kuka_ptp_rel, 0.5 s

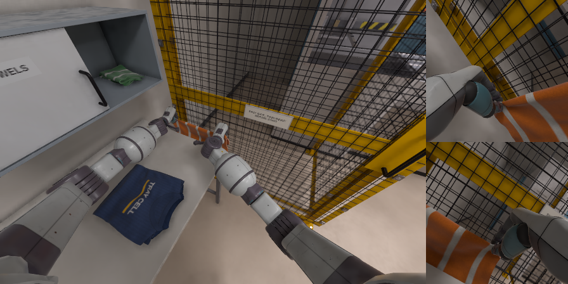R joints 36 8 -40 83 -45 -68 73, 819 -66 106, 54 -25 -80, 73 -34 59, 0, tips 21 44 154, 30 63 155, 6 64 155. L joints 56 29 -54 56 -16 -16 73, 984 264 107, 60 -4 -80, -79 6 -61, 0, tips 22 -45 154, 30 -63 155, 5 -61 154. Torso joints 561. Base. Head 0 46. Camera 118 0 763, 69 0 -72, 0 -100 0

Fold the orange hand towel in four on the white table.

R: PTP_REL {A1 0.29, A2 -0.41, A3 1.24, A4 -0.29, A5 3.65, A6 -0.24, A7 -2.15}
L: PTP_REL {A1 8.73, A2 2.20, A3 -16.32, A4 -2.32, A5 19.12, A6 -0.45, A7 -4.75}
